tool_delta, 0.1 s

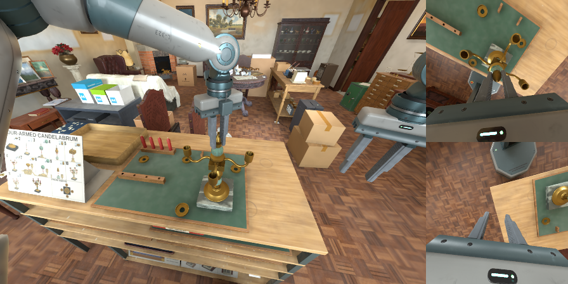R 391 297 259, 0 100 0, -85 0 52, 46. L 16 291 379, 0 100 1, 87 0 49, 25. Base. Camera 1445, 0 60 80, 100 0 0

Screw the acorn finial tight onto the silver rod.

R500500500 L500500501500500568475 B500500500
